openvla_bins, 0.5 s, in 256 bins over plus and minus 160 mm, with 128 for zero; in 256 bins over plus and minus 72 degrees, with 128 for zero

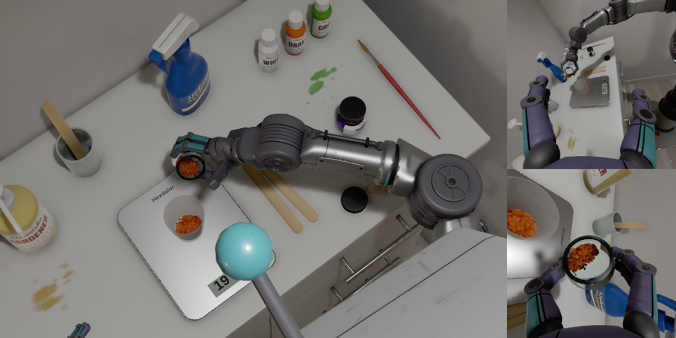R -96 -11 1156, -77 13 62, -54 -66 -53, 42, tips 0 -29 96, 8 23 97, -8 25 97. L -163 219 876, 59 -54 60, 58 80 15, 83, tips 0 50 96, 8 -49 97, -8 -49 97. Camera 1211, -2 -35 -94

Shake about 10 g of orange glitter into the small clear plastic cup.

156 99 136 101 138 173 83 128 128 128 128 128 128 128 128 128 128 128 128 128 128 128 255 128 128 128 128 128 128 128 128 128
